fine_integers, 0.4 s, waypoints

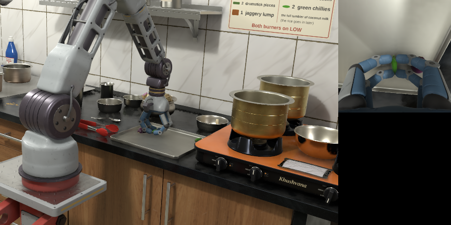R 778 -42 10, 1 0 -100, -13 99 0, 6, tips 18 -12 130, 18 10 130, -18 9 130, -18 -9 130. Camera -476 -845 509, 83 49 -27, 53 -85 6
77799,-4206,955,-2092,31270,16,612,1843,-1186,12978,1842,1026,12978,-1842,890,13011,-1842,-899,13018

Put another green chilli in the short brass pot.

77782,-4201,4529,-2092,31279,20,0,1843,-928,12835,1842,584,12745,-1842,439,12785,-1842,-432,12787
